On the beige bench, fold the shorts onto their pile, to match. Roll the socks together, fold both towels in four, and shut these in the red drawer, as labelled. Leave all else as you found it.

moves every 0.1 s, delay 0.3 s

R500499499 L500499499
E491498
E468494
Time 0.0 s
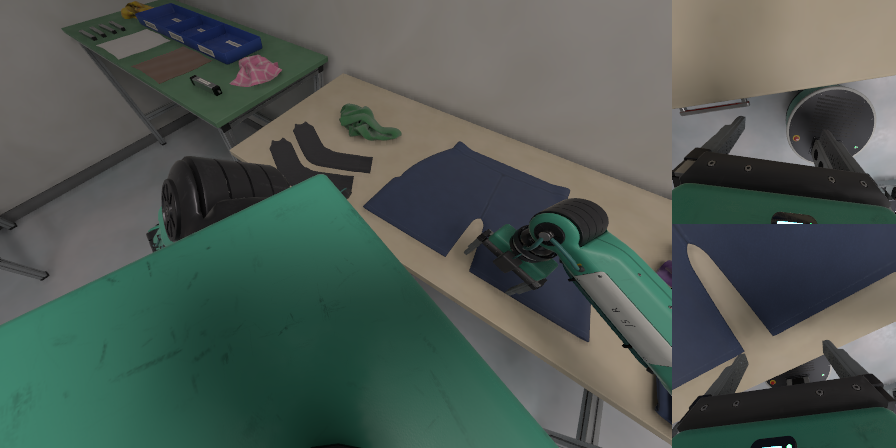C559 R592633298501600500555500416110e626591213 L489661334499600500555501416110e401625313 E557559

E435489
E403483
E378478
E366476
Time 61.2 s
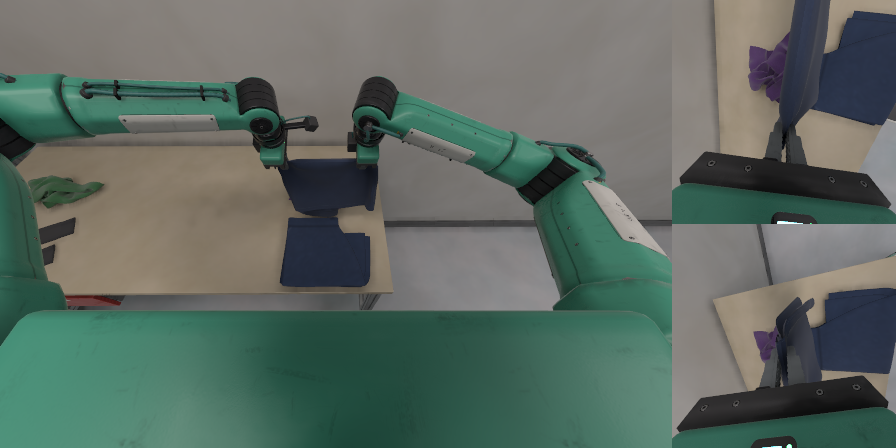C558 R517611371500594533500533406010e603579326 L463611371500594534500534406006e378543319 E500557

hold
hold
hold
R499505502 L499505503
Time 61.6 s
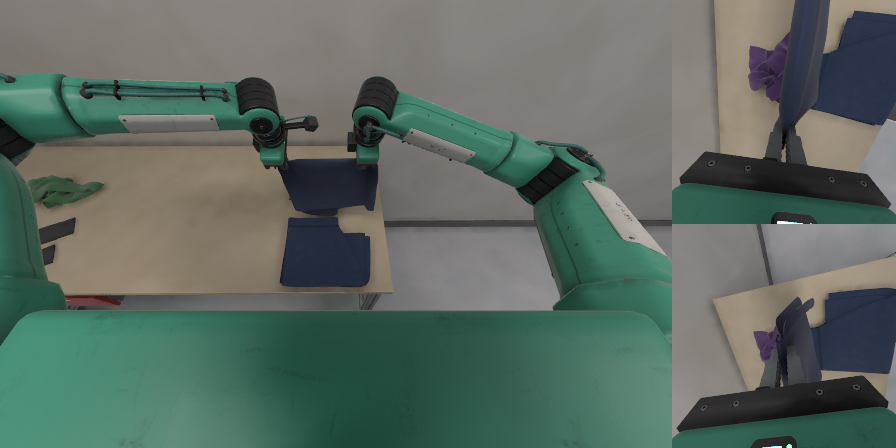C558 R517611371500594533500533406010e603579326 L463611371500594534500534406006e378543319 E500557

R497513506 L498512507
R495519508 L496519508
R494521507501499500500 L496522508501499500500
R496521503502499501500 L497521503
R499520497503500501500 L499518497502500500500
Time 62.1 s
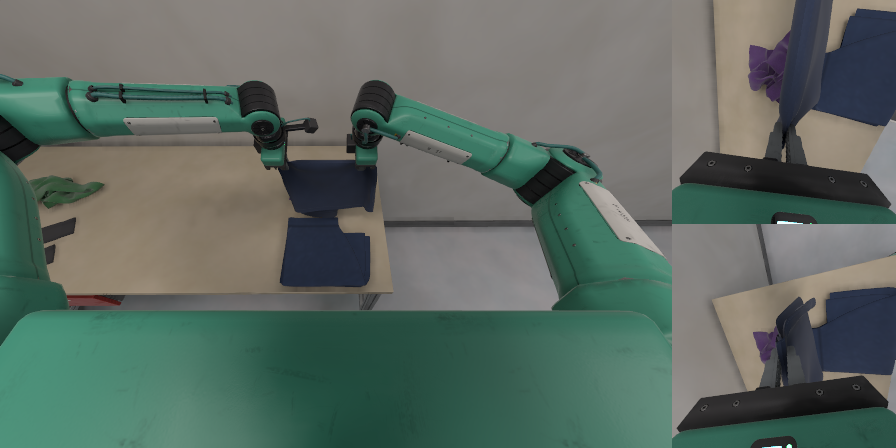C558 R516614373501594533500533406010e602580326 L462614373500594534500534406006e378545319 E500557

R501517490504501500500 L501517490504500500500
R501517484504500500500 L501516485505500500500
R500516479504500500500 L500516479504500500500e497508498
R500515476504500500500 L500515475504500500500e495508497
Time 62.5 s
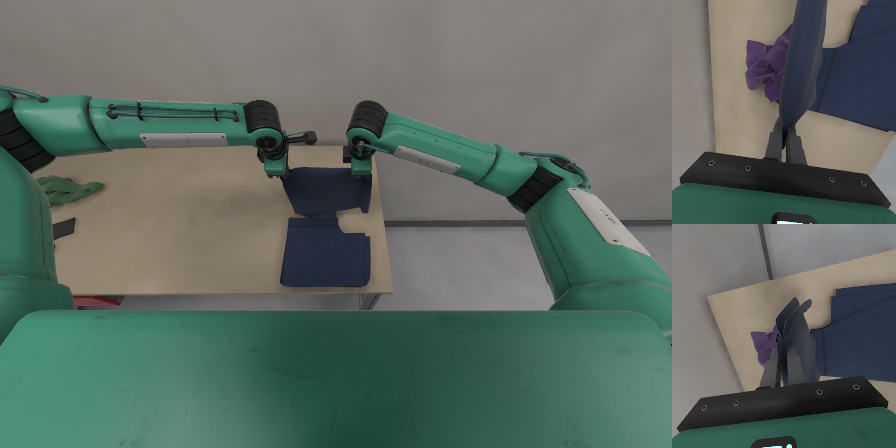C558 R515623375500594535500535406010e602585324 L461623375500594535500535406006e378550319 E500557

R501515474504500500500 L500514474505501500500e495510497
R501515473504500500500e503507494 L500515473504501500500e496512497
R501515474504500500500e504512492 L501515475504500500500e498513498
R500514477504500500500e503516491 L500515477504500500500e499513499
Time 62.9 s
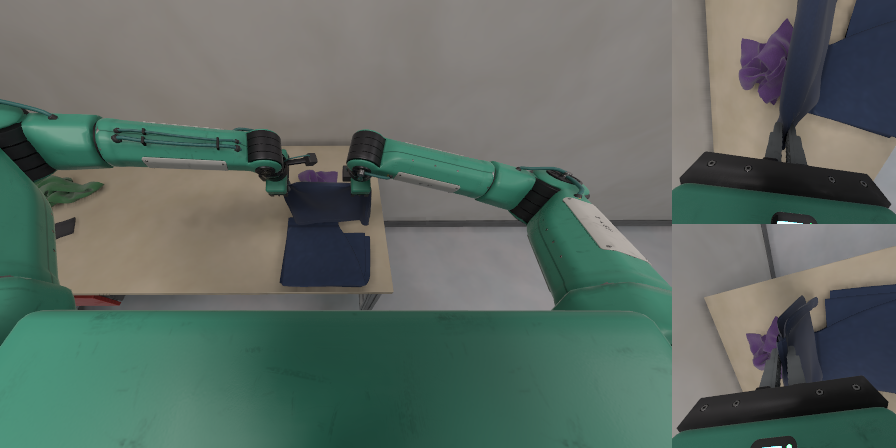C558 R514631367500591541500541409010e604590321 L461631367500591541501541409006e376554318 E500557

R500516478504500500500 L500516478504500500500e500513499
R501515479504500500500 L500515479504500500500
R501515479504500500500 L500515479505500500500
R501516479504501500500 L500515479505500500500
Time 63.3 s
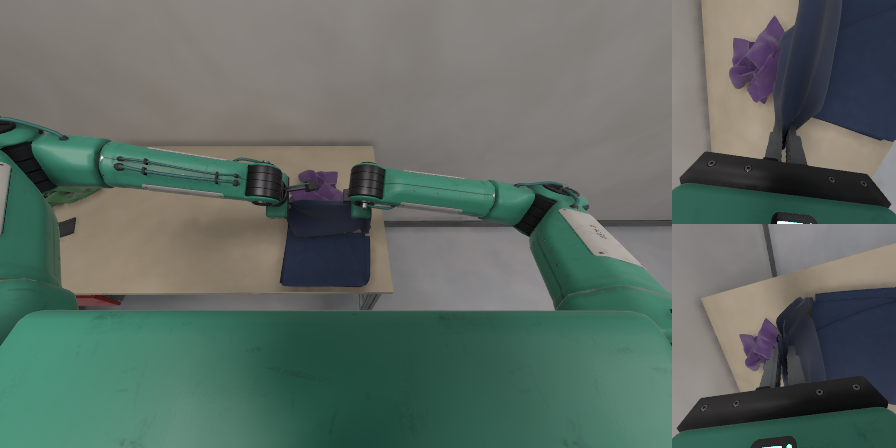C558 R515638356500588547500547412010e607596318 L461638356500589546500546411006e375559317 E500557

R500515479504501500500 L500515479504500500500
R500515478504500500500 L500515479504500500500
R500515478504500500500 L500515479504500500500
R501515479504500500500 L501515478504500500500
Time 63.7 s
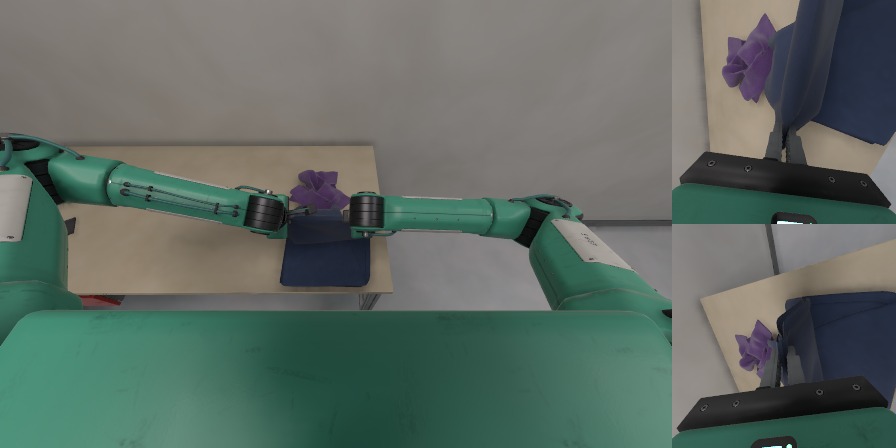C558 R515645348500585552500552415010e607601314 L461645347500585552500552415006e374566316 E500557

R500515479504500500500e498502500 L501515479505500500500
R499516478505500500500e491479519 L500515479505500500500
R499515478505500500500e481459535 L500515479505500500500
R500515479504500500500e470453539 L500515479504500500500
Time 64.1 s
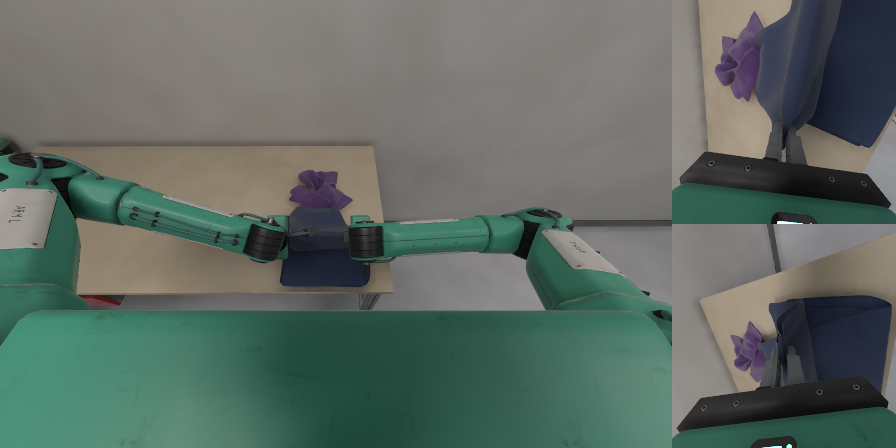C558 R515652338500582557500557418010e607607311 L461653338500582557500557418006e375575315 E500557

R501516479503500499500e459456537 L500515479504500500500
R501515479503500499500e452463531 L500515479505500500500e508520498
R501515479504501499500e448472524 L500515479505500500500e509520498
R501515479504501500500e447482517 L500515479505500500500e508522494
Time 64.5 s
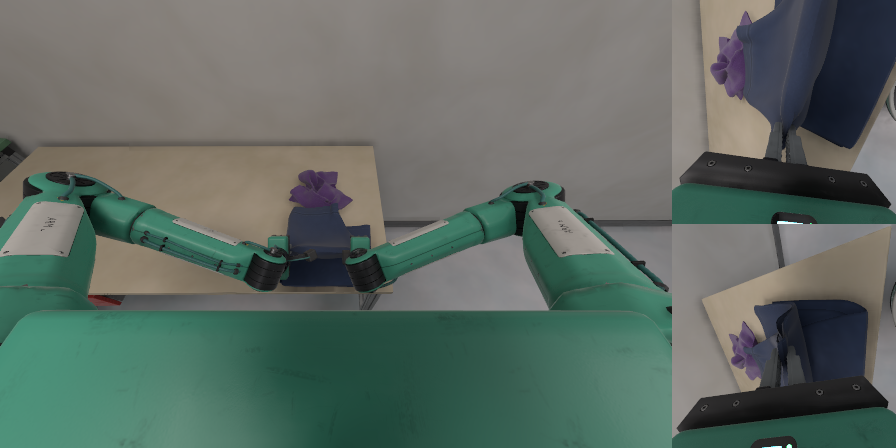C558 R514660329499577563500563423010e599593323 L461660329500578562500562422006e377584314 E500557

R501515479504501500500e449491510 L500515479505500500500e503527488
R501515480504500499500e454499505 L501515480505500500500e500530482
R501511484503500499500e466504501 L501511484504500500500e498525482
R500507488502500500500e479505499 L500507488e498516487
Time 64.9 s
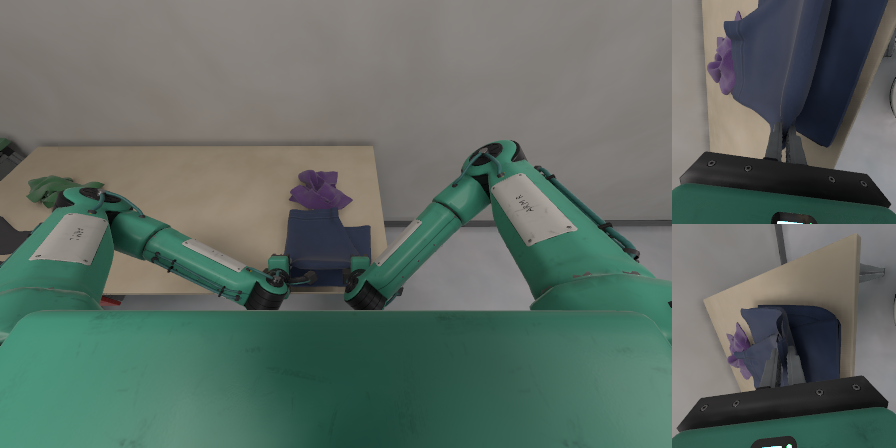C558 R515667320499573568500568427010e577581334 L461667321500573568500568427006e380593312 E500557

R501504493e490503499 L501504494501500500500e499508493
L501500498
hold
hold
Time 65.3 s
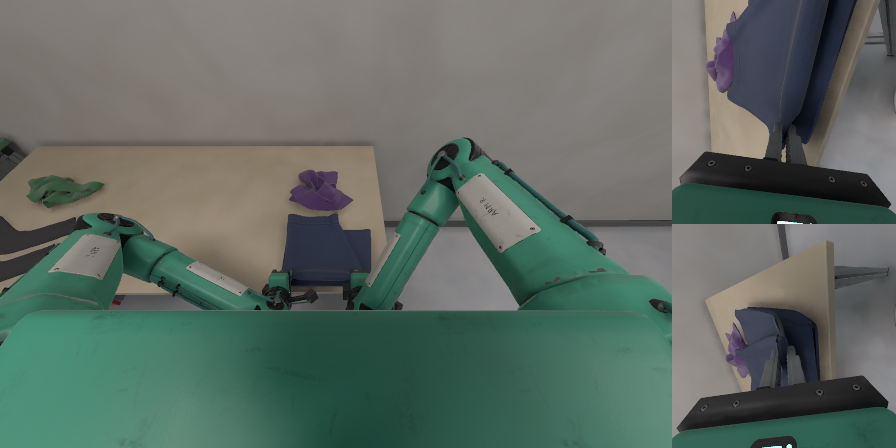C558 R515672314500570572500572430010e561582335 L461672314500570572500572430006e380604306 E500557

hold
hold
R501499499 L501499499
R502499499 L502499499
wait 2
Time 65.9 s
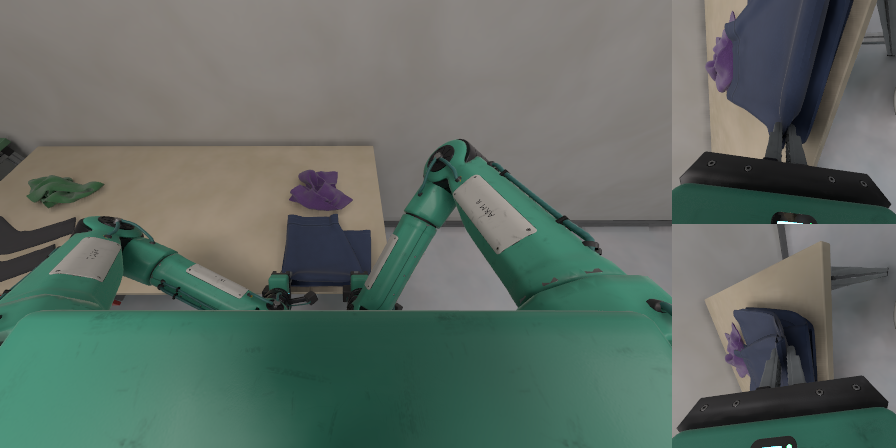C558 R515673313500570572500572430010e560582335 L461673313500570572500572430006e380605305 E500557

hold
R501502497 L501502497
R501505496500501500500 L500505496
R501505495499501500500 L500506495499500501500
R501505495 L500505495
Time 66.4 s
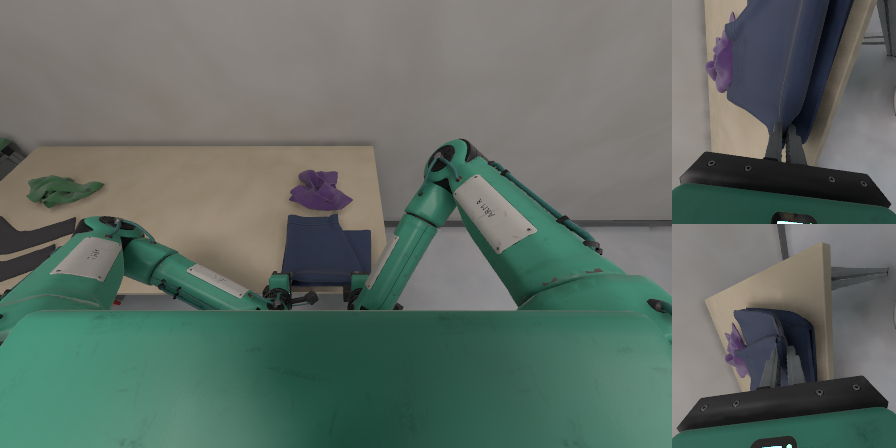C558 R515673313500570572500572430010e561582335 L461673313500570572500572430006e380605305 E500557

R501503496
L501500498
hold
hold
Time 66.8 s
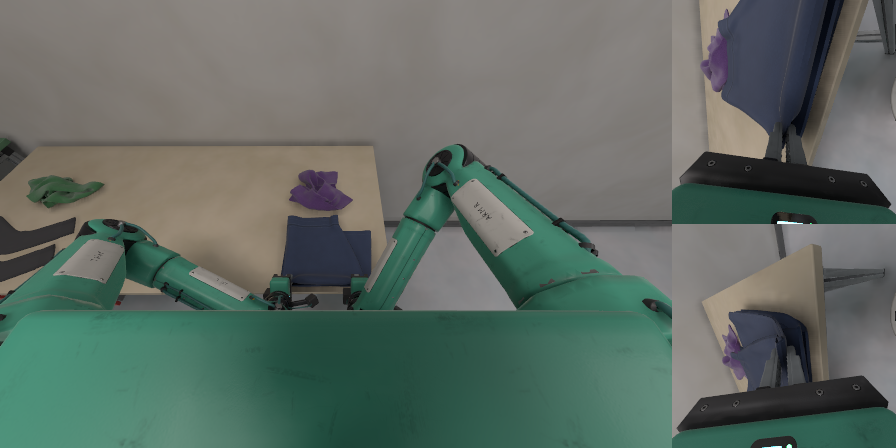C558 R515676312500570571500571430010e560585334 L461676312500570571500571430006e381606304 E500557

R500498499500500500510 L500498498500500499507
R500496499500500500518 L500496498500500499521
R500495498 L500495498
R501496498 L501495498499500500500
hold
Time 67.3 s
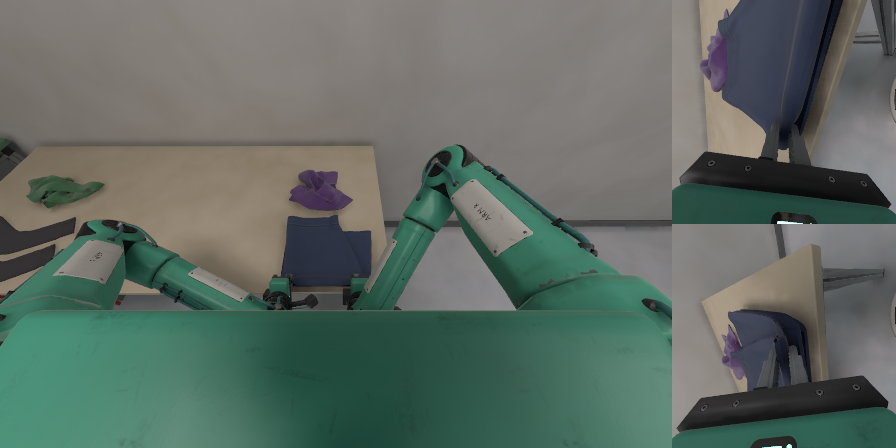C558 R515675312500570571500571430025e560585334 L461675311500571571500571429024e380606304 E500557

hold
R500499499500499500500
L500499499
R501499499
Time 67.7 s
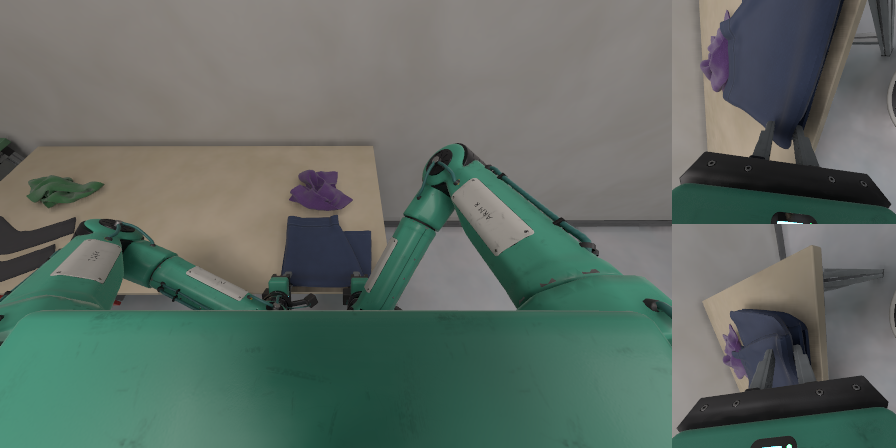C558 R515674311500571571500571429028e560584334 L461674311500571570500570429027e380606304 E500557

hold
R501499498e499497501 L501499498
R501496491498500501500e499498500 L501496491498500500500
R500493482495501501500e500499500 L501493482496500500500
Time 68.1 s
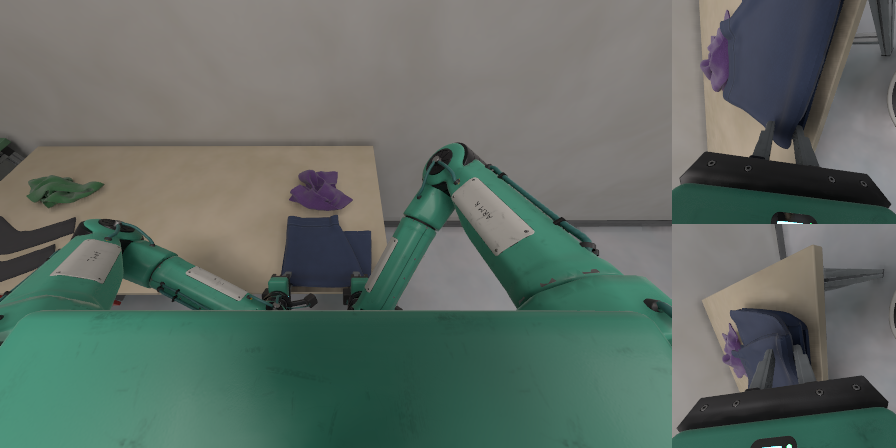C558 R515674311500571571501571429028e560584334 L461674311500571570500570429027e380606304 E500557

R501490477493501500500 L501489478494499501500
R501487478491500500504 L501487478492500501504
R501486486489500500500 L500486485489500501500e496490504
R502486494487500500509 L499486494487500500506e493482507
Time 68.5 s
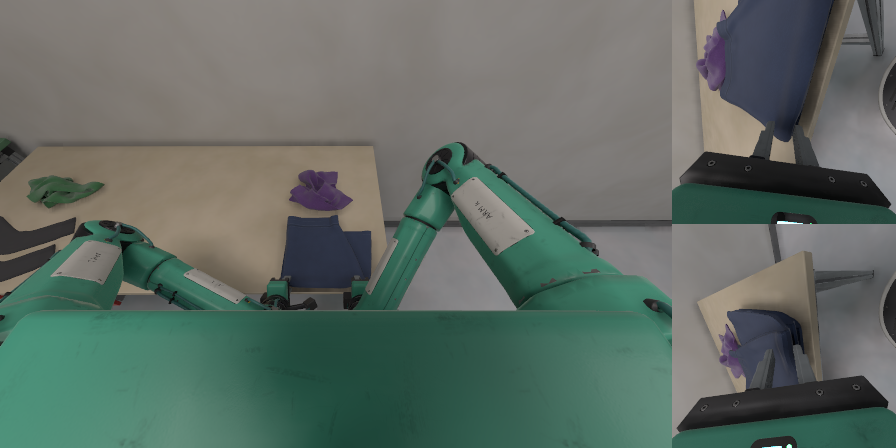C558 R515672306500574567500567426028e560584334 L461672306500574567500567426027e379606303 E500557

R503486501485500500500 L499485501486500500500
R504485504485500500505 L498485503485500500505
R505484508486500500500 L497485507485500500500
R506484513485500500505 L495484512486500501505
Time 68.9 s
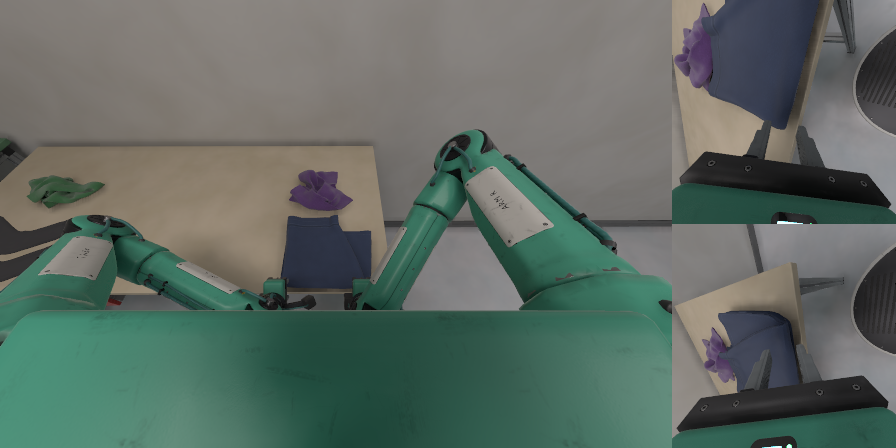C558 R516666302500585553500553415037e565578336 L461666302500585553500553415037e378602305 E500557

R506484519485500500500e545469494 L494483519486500501500
R507484524486500501503e545474490 L495484524486500500500
R507487524489500501500 L496486523488500500500
R504490519492500500500 L497489519492500500500
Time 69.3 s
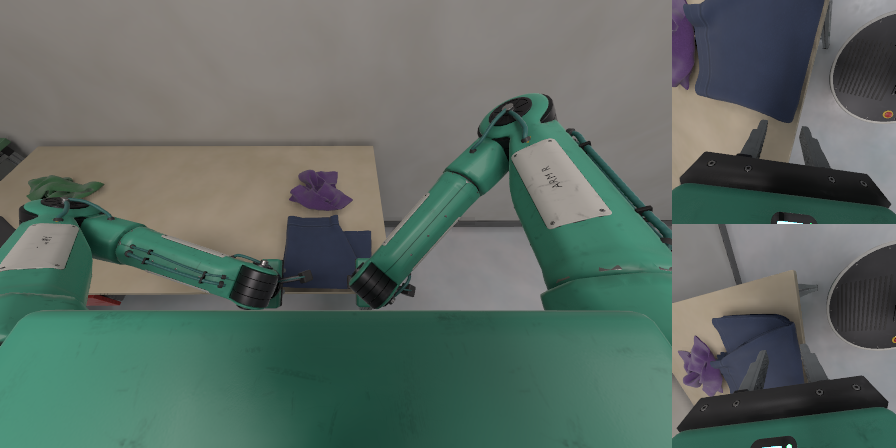C558 R517659307500595532500532405047e579562337 L459660306499594533500533406047e372591307 E500557

R502494509496500500500 L498495509
L499498502499500500503
L500499499
hold
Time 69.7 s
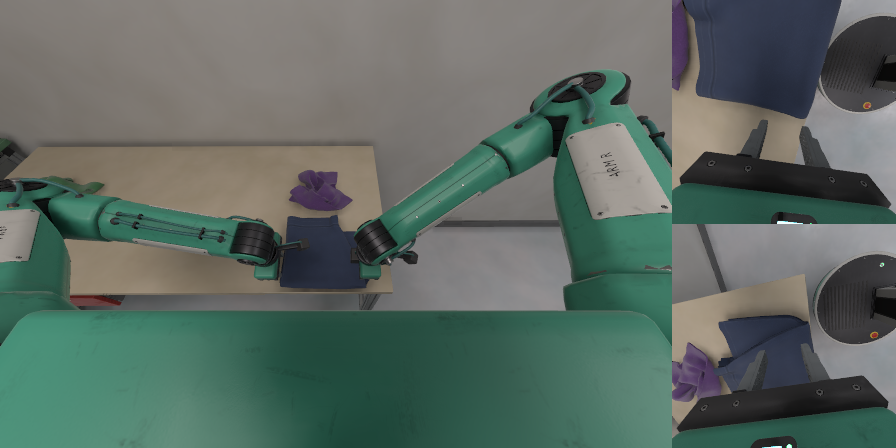C558 R519655316500598517500517402050e592552333 L457654316499598518501518402047e367579307 E500557

hold
R500500499
hold
hold
hold
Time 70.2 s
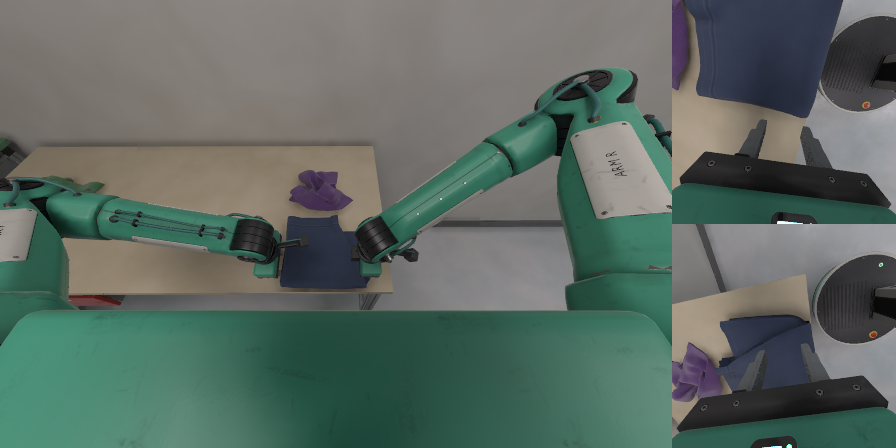C558 R519654316500599517500517401050e593551333 L457654316499598518501518402050e367579307 E500557

E507496
E530486
E562472
E595458
E620447
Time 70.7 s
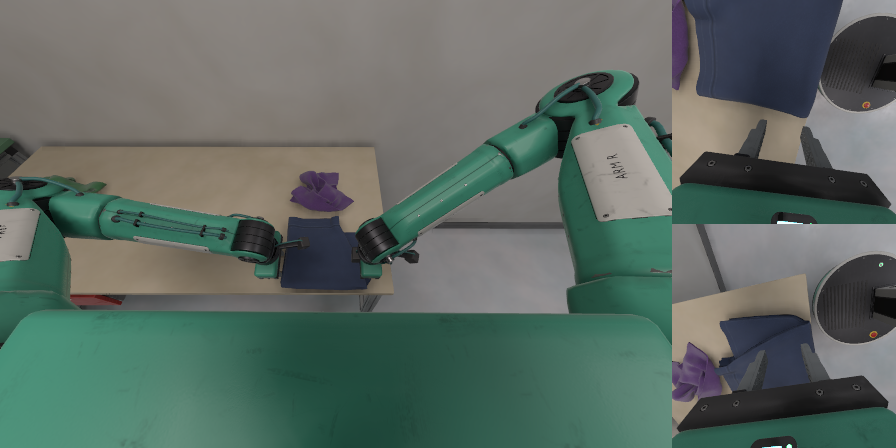C557 R521655316500598517498517402050e595552331 L458655316500598518499518402050e369579309 E501557

E631442
E626444
E606453
E572468
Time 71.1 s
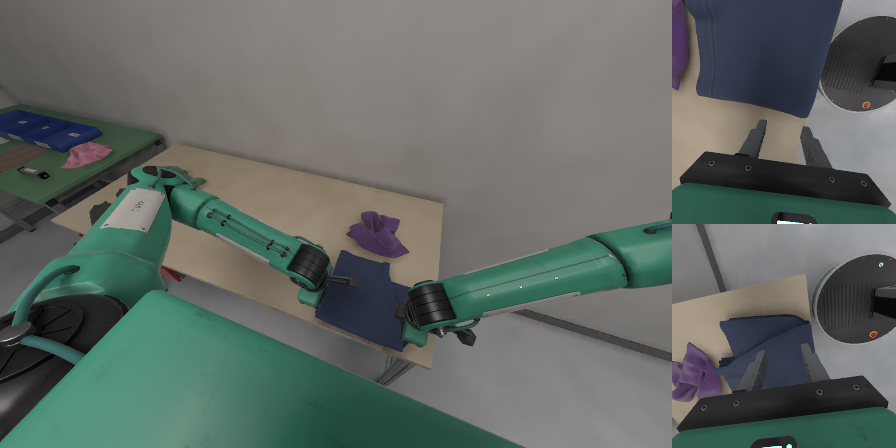C547 R551658298507599516459517411050e626555282 L494658324507598516460518410050e410582353 E525546

hold
hold
hold
hold
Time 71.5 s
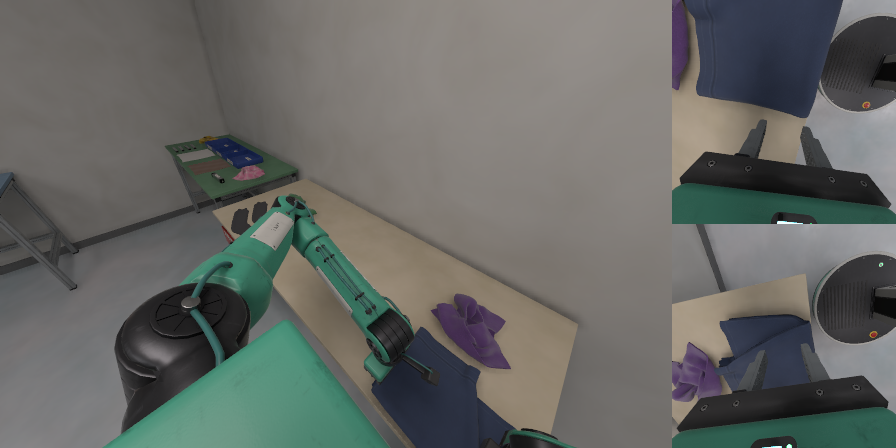C536 R574661267513598511425517437050e635558222 L534661315513598512425518436050e469586377 E550535

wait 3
B500501500
B500504500
B500507500
B500512500
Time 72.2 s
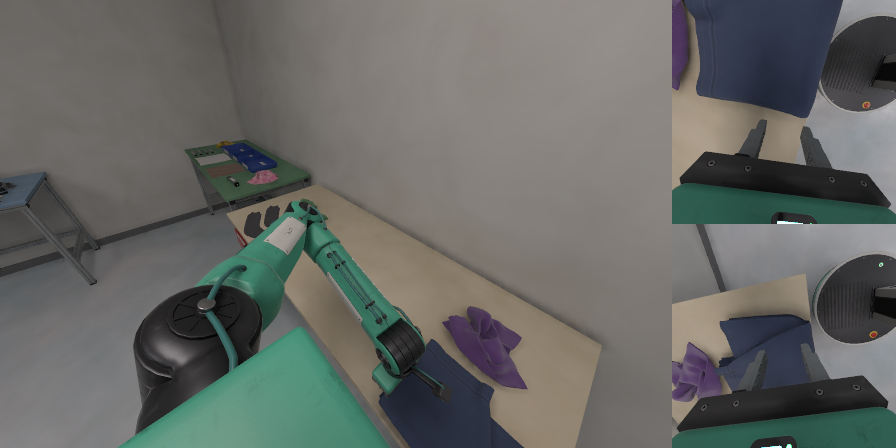C535 R575662265513598511423517439050e634559217 L536662314513598511423518438050e474586378 E552534

B500516500
B500520500
B500524500
B500528500
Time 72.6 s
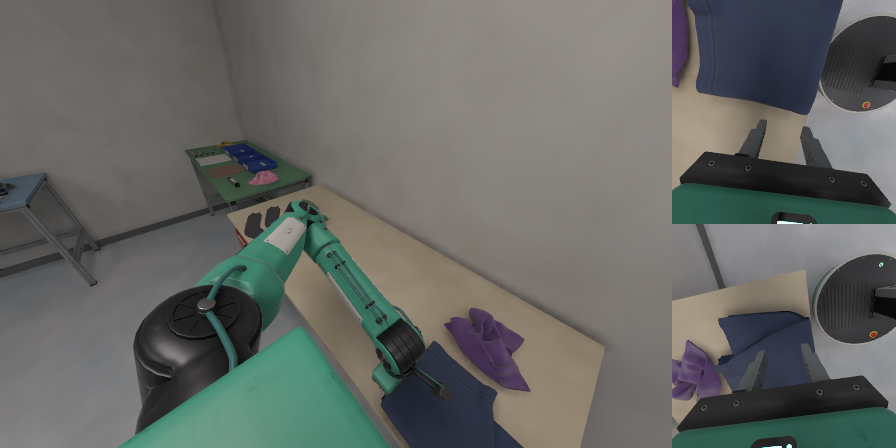C535 R575662265513598511423517439050e634559218 L536662314513598512423518438050e474586379 E552534

B500531500
B500535500
B500538500
B500542500
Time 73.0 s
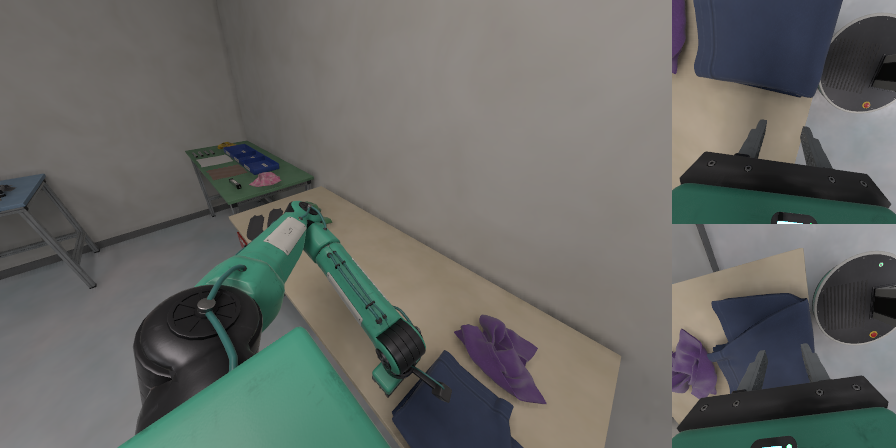C535 R575662265513598511423517439050e634559217 L536662314513598512423518438050e474586379 E552534

B500546500
B500548500
B500551500
B500554500
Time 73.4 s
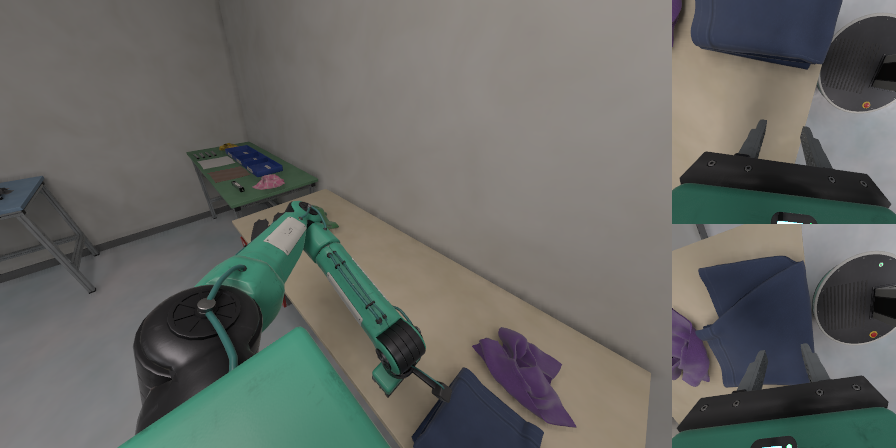C535 R575662265513598511423517439050e634559218 L536662314513598512423518438050e474586379 E552534

B500558500
B500560500
B500562500
B500564500
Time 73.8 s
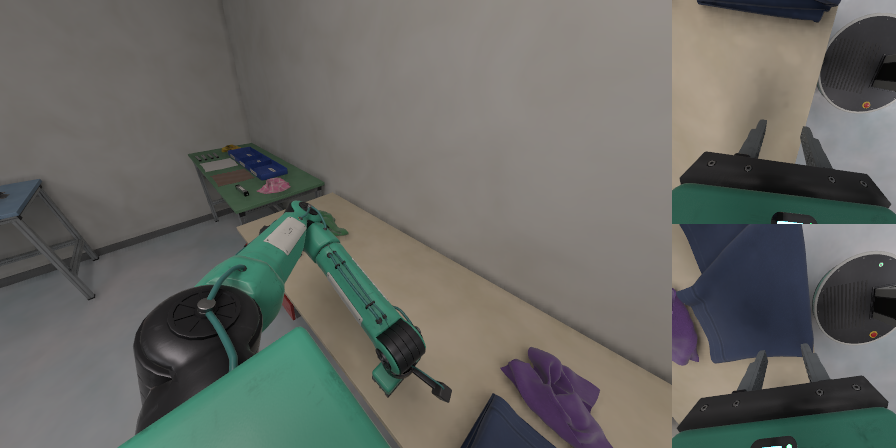C535 R575662265513598511423517439050e634559218 L536662314513598512423518438050e474586379 E552534

B500566499
B501569499
B501568500
B500570500
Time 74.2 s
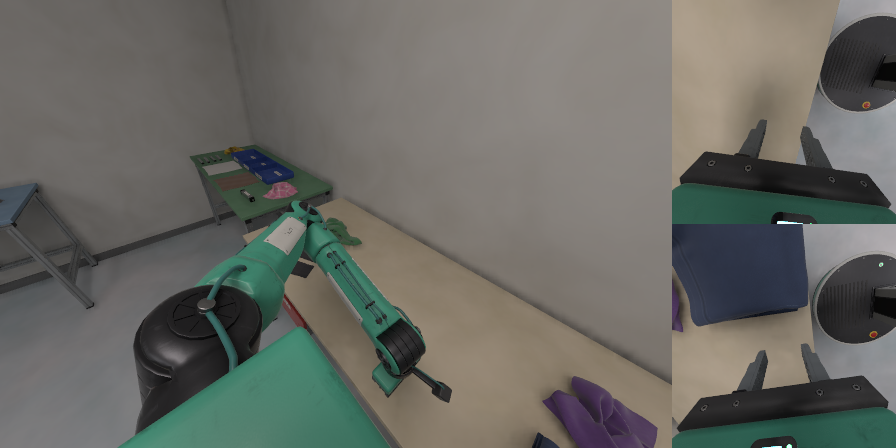C535 R575662265513598511423517439050e635559217 L536662314513598511423518438050e474586378 E552534

B500572500
B500573500
B500573500
B500574500
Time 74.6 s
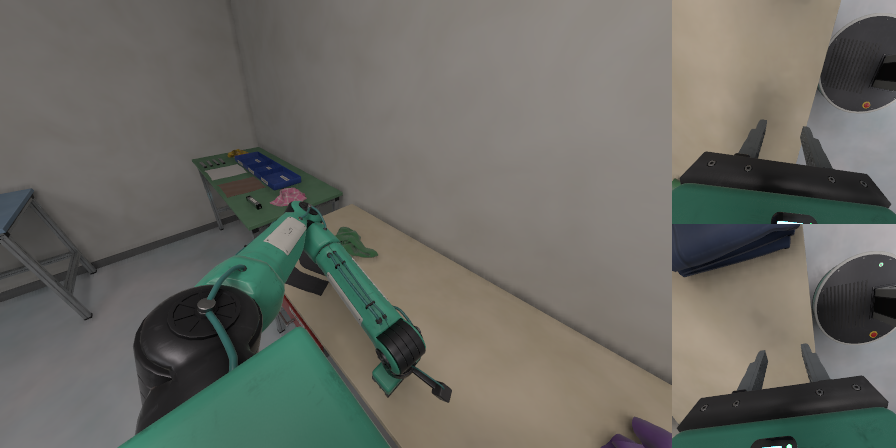C535 R575662265513599511423517439050e634559217 L536662314513598511423518438050e474586378 E552534

B500576500
B500575500
B500573500
B500574500
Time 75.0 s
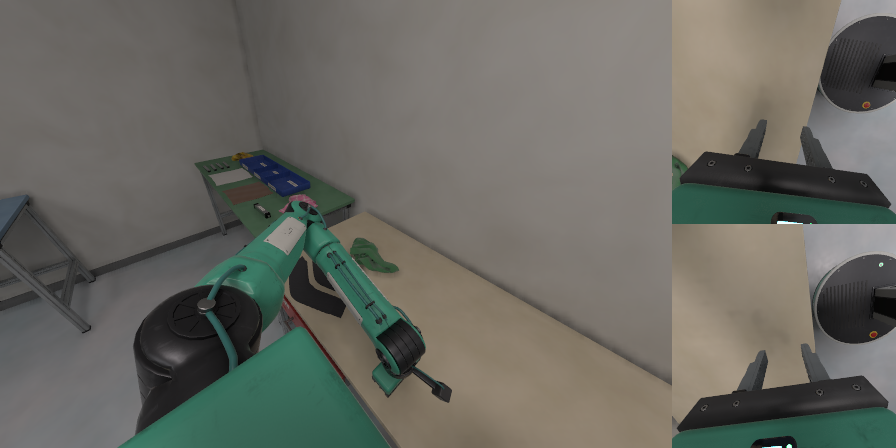C535 R575662265513598511423517439050e634559217 L536662314513598511423518438050e474586378 E552534

B500575500
B500574500
B500571500
B500571500
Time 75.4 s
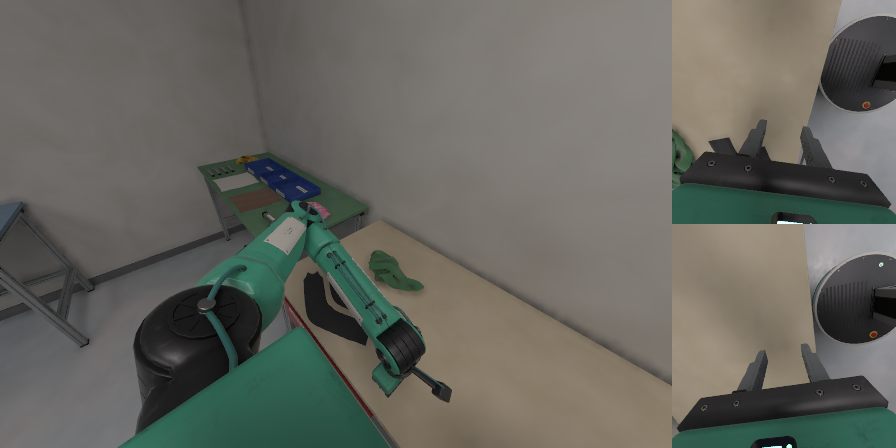C535 R575662265513598511423517439050e634559217 L536662314513598511423518438050e474586378 E552534

B500569500
B500567500
B500565500
B500564499
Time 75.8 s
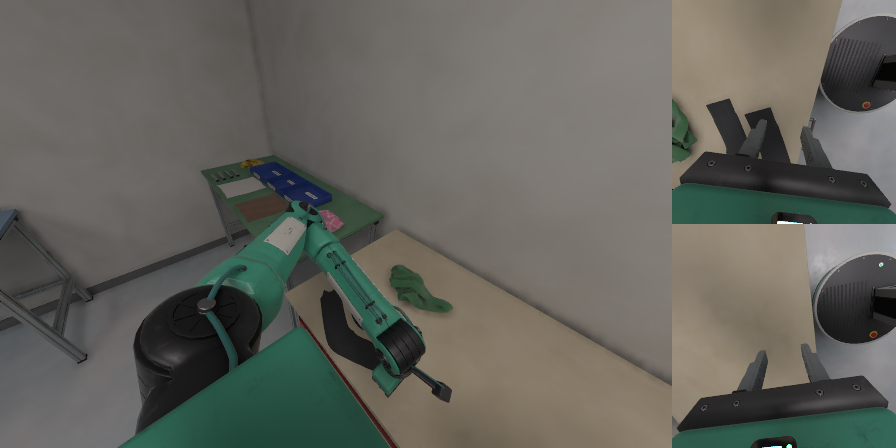C535 R575662264513598511423517439050e635559217 L536662314513598511423518438050e474586378 E552534

B500562499
B500558500
B500556501
B500553500
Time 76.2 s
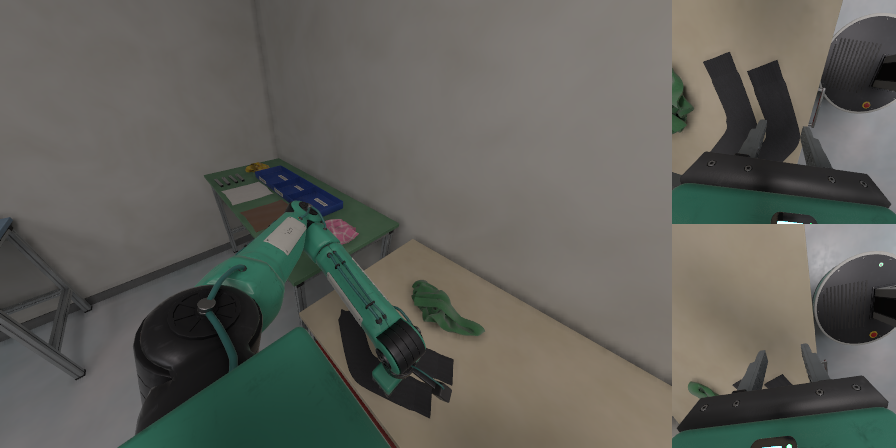C535 R575662265513598511423517439050e634559217 L536662314513598511423518438050e474586378 E552534

B500550500
B500547500
B500545500
B500541500
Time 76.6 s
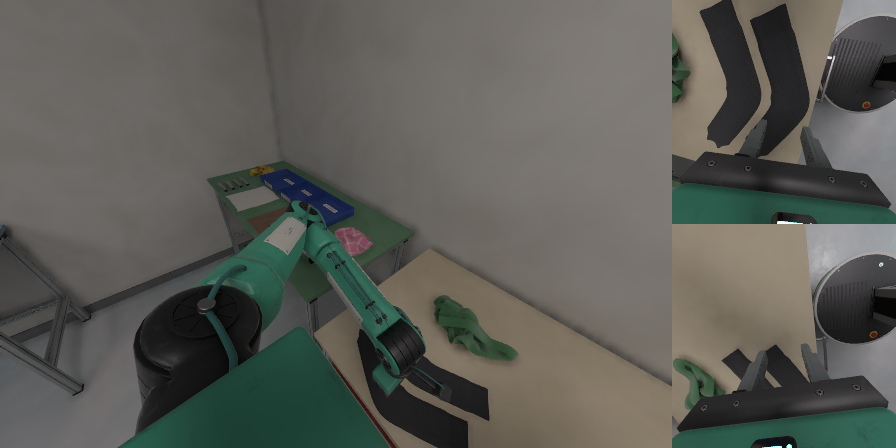C535 R575662264513598511423517439050e635559217 L536662313514598511423518438050e474586378 E552534

B500538500
B500534500
B500530500
B500526499
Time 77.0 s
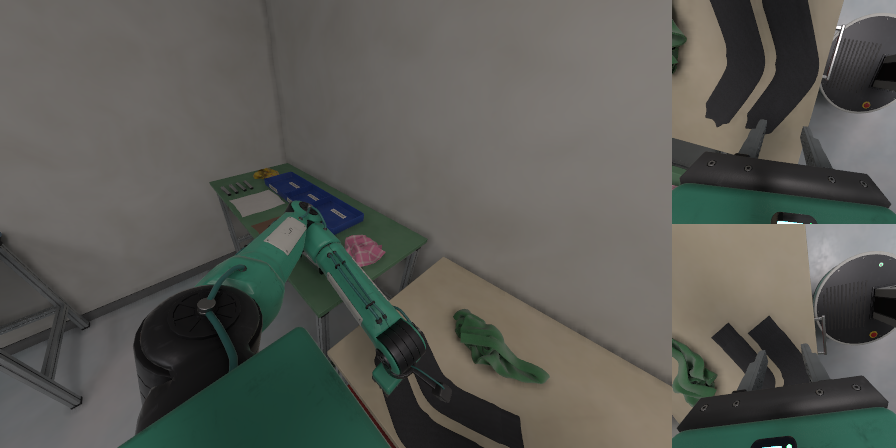C535 R575662264513598511423517439050e635559217 L536662313513598511423518438050e474586378 E552534

B500522500
B500519500
B501515500
B501510500
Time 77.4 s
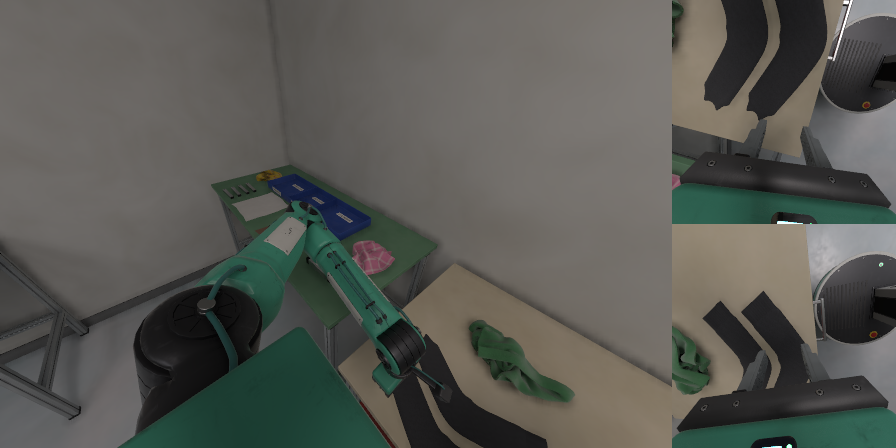C535 R575662264513598511423517439050e635559216 L537662313514598511423518438050e475586378 E552534

B500506500
hold
hold
hold
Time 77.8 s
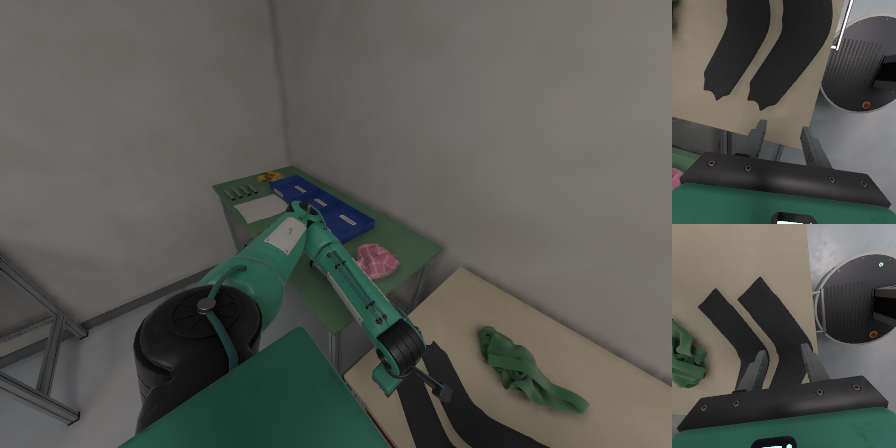C535 R575662264513598511423517439050e635559217 L537662313514598511423518438050e475586378 E552534

hold
hold
E493503
E470513
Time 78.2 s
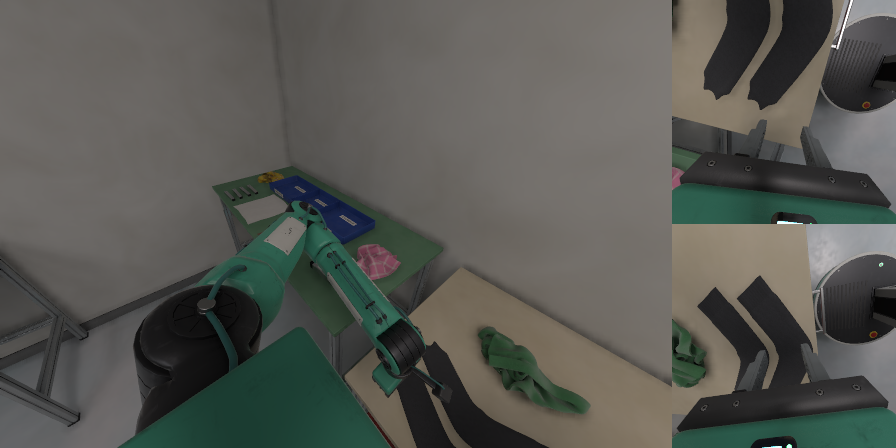C535 R575662265513598511423517439050e635559217 L536662314513598511423518438050e474586378 E552534

E438528
E404543
E380553
E370558
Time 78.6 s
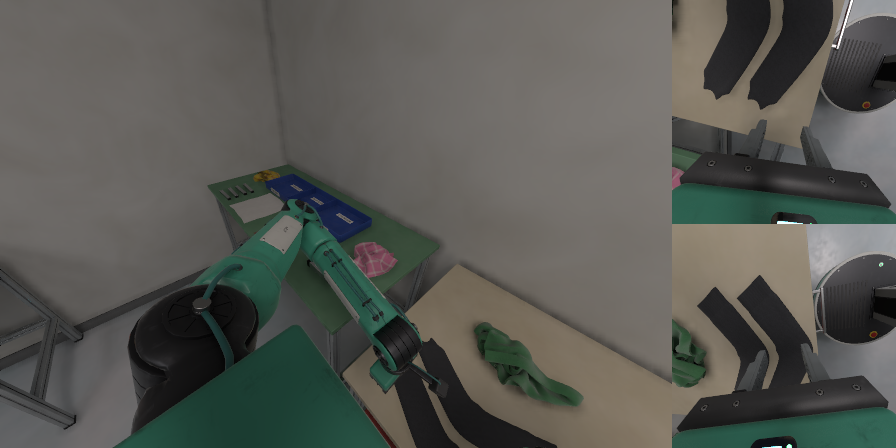C536 R574661267513598511425517436050e635558222 L533661315513598512426518436050e469586377 E549535

E375555
E395547
E428532
hold
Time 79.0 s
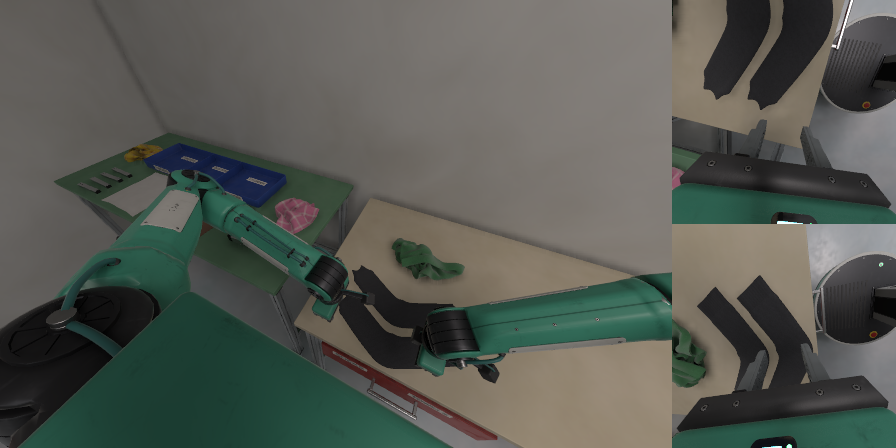C548 R549657300506599516462517409050e624554287 L491657324506598516463518409050e405582350 E523547

hold
hold
hold
hold
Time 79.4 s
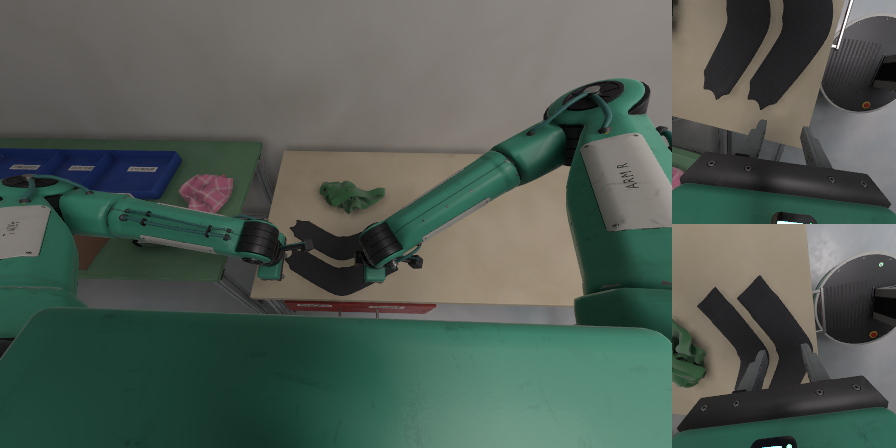C557 R521655315500598517498517402050e595552331 L458655317500598518499518402050e369579309 E501557

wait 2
R502501500500496500500 L501501500500498500500
R503503502500491499500e508505498 L501503502499496500500
R504504503499487499500e513509496 L502504504499493499500
R505506504499485499500e510507496 L503505505499491499500
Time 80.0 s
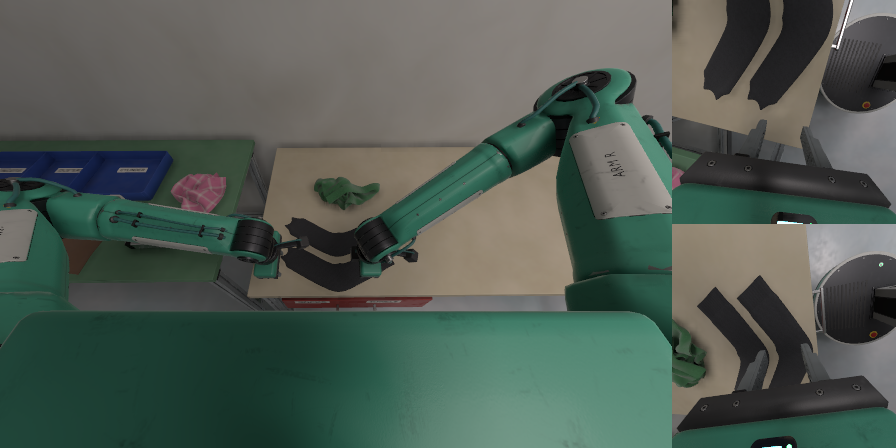C558 R519655316500598517500517402050e593551333 L457654316499598518501518402050e367579307 E500557

R505506505499484499500e510506496 L502506505499491499500
R505506504499483499500e512508495 L501506504499491499500
R505506504499483499500e512511494 L502506504499491499500
R506506504500483498500e513512494 L503506505499492499497
